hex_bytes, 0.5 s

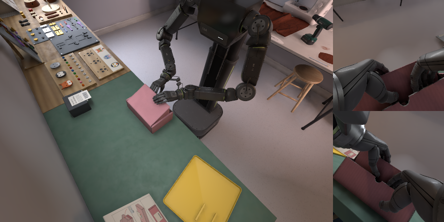R -32 788 649, -27 75 -61, -51 -64 -57, 34, tips 13 16 104, 18 63 105, 3 63 105, -10 63 102, -23 66 92. L -28 741 583, -83 55 -11, 47 78 42, 43, tips 12 -11 104, 18 -67 105, 3 -68 105, -10 -68 102, -23 -68 92. Base. Camera 1629, 3 83 56, 100 -4 0

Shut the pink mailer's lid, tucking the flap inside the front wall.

80080080080080080093B8008008007F18057FF8008008007F380A80D8008008008417EB79A4A479D6397C58128028008008008008008008007F38117F97F47FD7FF800800800
